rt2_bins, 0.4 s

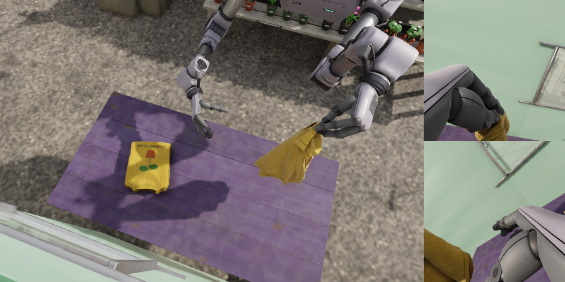R 560 -212 241, 17 97 -17, 98 -18 0, 96, tips 15 -12 123, 26 105 124, 5 106 125, -16 106 122, -40 102 103. L 657 76 564, 37 -67 -65, -92 -36 -16, 0, tips 11 -46 123, 21 -51 126, 5 -50 127, -11 -47 122, -28 -49 110. Base. Camera 1029 -83 1138, -39 -12 -91, -33 94 1

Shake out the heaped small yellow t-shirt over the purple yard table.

0 128 128 128 128 128 128 0 128 128 128 128 128 128 128 128 128 128 128 128 128 128 128 129 125 127 121 134 130 254 128 128 128 128 128 128 128 128 128 128 128 128 128 128 128 128 128 128
